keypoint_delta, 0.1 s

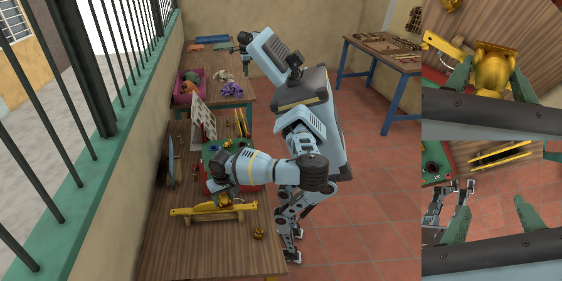R 170 607 1568, 0 100 0, -3 0 100, 66. L -15 811 705, 0 100 0, -91 0 -40, 56. Base. Camera 1065, -5 58 81, 100 8 0

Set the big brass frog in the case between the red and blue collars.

R500500500 L499498515505500514494500485 B500500500
